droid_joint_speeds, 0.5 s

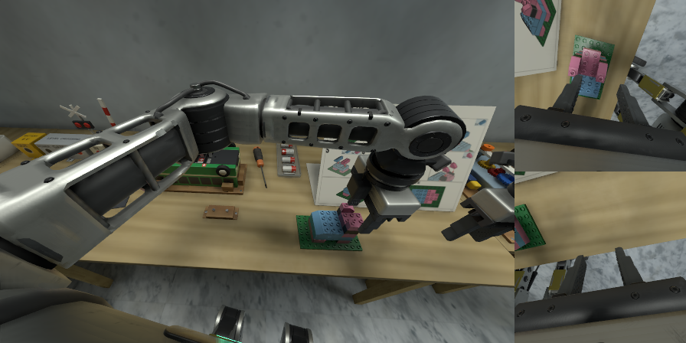R joints 106 83 -109 120 -90 86 26, 350 -360 131, 0 0 -100, 18 -98 0, 46. L joints 86 -11 -86 83 84 -91 14, 344 -155 143, 2 -7 -100, -98 -18 0, 55. Torso joints 414. Base. Head 12 46. Camera 118 17 467, 67 15 -72, 21 -98 0

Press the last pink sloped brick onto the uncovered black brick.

[-0.01, 0.00, -0.01, 0.00, -0.01, -0.01, 0.00, 0.59, 0.13, 0.45, 0.18, 0.52, 0.20, -0.17, 0.08, 0.50, 0.003, 0.000, 0.000, 0.000, 0.00, 0.00]
